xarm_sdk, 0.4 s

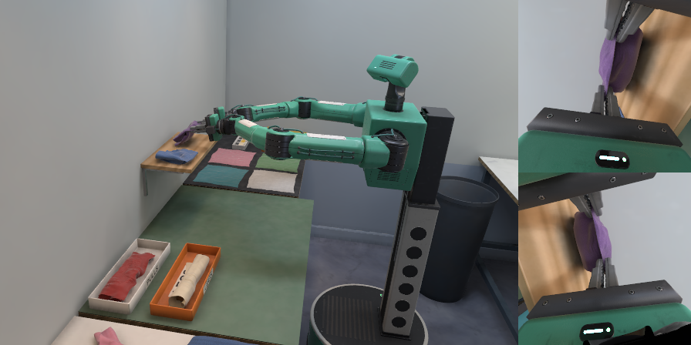R 891 -84 1183, 94 29 -19, 20 -1 98, 4. L 891 12 1182, 98 -6 -20, -20 0 -98, 4. Base. Camera 316 1724 1754, 14 -91 -39, -98 -18 5
right.set_servo_cartesian([890.6, -84.3, 1183.3, 101.0, -4.0, 106.3])
right.set_gripper_position(34)
left.set_servo_cartesian([891.2, 11.6, 1182.4, -101.5, -0.8, -93.1])
left.set_gripper_position(28)
base.move(0.0, 0.0, 0.0)

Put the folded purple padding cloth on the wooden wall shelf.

right.set_servo_cartesian([876.4, -85.0, 1167.4, 102.6, -4.4, 105.9])
right.set_gripper_position(35)
left.set_servo_cartesian([877.5, 11.9, 1166.2, -103.1, -1.0, -93.1])
left.set_gripper_position(33)
base.move(-0.1, 0.2, 0.0)
